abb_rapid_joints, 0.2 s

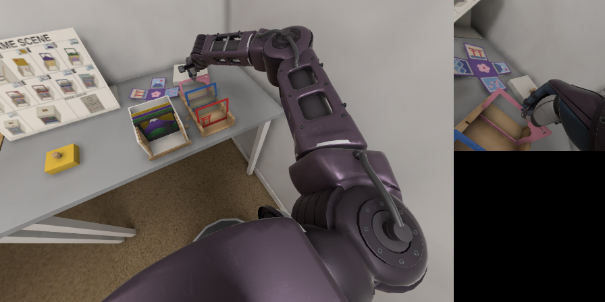R joints 99 27 -117 61 73 -35 49, 717 -155 118, 19 1 -98, 98 6 19, 0, tips 13 36 103, 21 43 105, 5 44 104, -8 34 53, -18 33 48. Torso joints 594. Base. Camera 114 -31 500, 48 -22 -85, -42 -91 0
MoveAbsJ [99.0,26.8,-116.8,61.5,72.9,-34.9,49.0], vmax, fine, tool0;
g_MoveTo 0.0;
Set_thumb [13.1,35.6,103.3];
Set_index [20.8,43.4,105.2];
Set_middle [5.1,43.8,104.2];
Set_ring [-7.9,33.7,53.3];
Set_little [-17.7,32.9,48.0];
Set_torso [593.6];
Set_base [0.0,0.0,0.0];

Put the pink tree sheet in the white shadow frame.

Set_thumb [19.0,71.9,78.2];
Set_index [13.4,22.2,93.4];
Set_middle [3.1,23.9,91.2];
Set_ring [-7.9,33.7,51.4];
Set_little [-17.0,33.9,46.3];
Set_base [0.0,0.1,0.0];
